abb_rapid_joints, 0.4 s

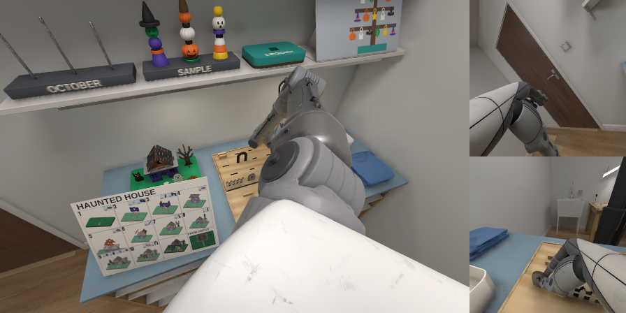R joints 38 82 -103 78 105 -74 -133, 163 -747 861, -37 -44 -82, -77 63 1, 0, tips 17 42 135, 17 61 136, 7 47 80, -11 43 71. L joints -10 52 -20 132 -7 -50 57, 520 353 1042, 46 0 -89, -89 1 -46, 104, tips 9 10 133, 25 -112 135, 6 -113 135, -11 -113 131. Torso joints 871. Base. Head -58 47. Camera 95 -70 1569, 36 -58 -73, -85 -53 0
T_ROB_R: MoveAbsJ [37.6,82.1,-102.8,78.4,105.3,-73.9,-133.0], vmax, fine, tool0;
T_ROB_R: g_MoveTo 0.0;
T_ROB_R: Set_thumb [17.1,41.7,134.5];
T_ROB_R: Set_index [17.2,61.1,135.7];
T_ROB_R: Set_middle [6.9,47.2,80.4];
T_ROB_R: Set_ring [-10.6,43.2,71.0];
T_ROB_L: MoveAbsJ [-10.3,52.0,-19.7,132.4,-7.2,-49.7,57.4], vmax, fine, tool0;
T_ROB_L: g_MoveTo 103.7;
T_ROB_L: Set_thumb [8.8,9.9,133.1];
T_ROB_L: Set_index [24.9,-112.4,134.9];
T_ROB_L: Set_middle [6.5,-112.6,135.3];
T_ROB_L: Set_ring [-11.3,-113.1,131.3];
Set_torso [871.0];
Set_base [0.0,0.0,0.0];
Set_head [-58.1,47.0];

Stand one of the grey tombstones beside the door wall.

T_ROB_R: MoveAbsJ [43.7,88.9,-102.1,88.5,104.6,-79.4,-128.2], vmax, fine, tool0;
T_ROB_R: g_MoveTo 0.2;
T_ROB_R: Set_thumb [20.3,72.7,119.1];
T_ROB_R: Set_index [22.9,30.1,120.1];
T_ROB_R: Set_middle [6.9,47.2,75.7];
T_ROB_R: Set_ring [-10.6,43.8,66.3];
T_ROB_L: MoveAbsJ [-10.2,52.0,-19.7,132.4,-7.1,-49.8,57.4], vmax, fine, tool0;
Set_base [0.0,-0.1,0.0];
